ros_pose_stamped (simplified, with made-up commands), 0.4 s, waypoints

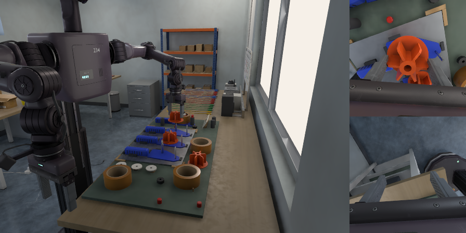R 440 -423 179, 0 0 -100, -100 0 0, 84. L 309 415 130, 0 0 -100, 99 -15 0, 73. Base. Camera 920 -697 551, -46 83 -32, 88 48 -1
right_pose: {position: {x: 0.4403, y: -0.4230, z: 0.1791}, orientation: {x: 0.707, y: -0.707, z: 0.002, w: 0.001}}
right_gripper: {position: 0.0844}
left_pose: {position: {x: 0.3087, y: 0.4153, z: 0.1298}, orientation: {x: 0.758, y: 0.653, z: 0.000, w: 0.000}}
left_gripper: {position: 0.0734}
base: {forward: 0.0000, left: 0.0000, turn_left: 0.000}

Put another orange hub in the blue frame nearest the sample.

right_pose: {position: {x: 0.4405, y: -0.4228, z: 0.1791}, orientation: {x: 0.707, y: -0.707, z: 0.002, w: 0.002}}
left_pose: {position: {x: 0.3087, y: 0.4154, z: 0.1101}, orientation: {x: 0.758, y: 0.653, z: 0.000, w: 0.001}}
left_gripper: {position: 0.0610}
base: {forward: 0.0001, left: 0.0000, turn_left: 0.000}
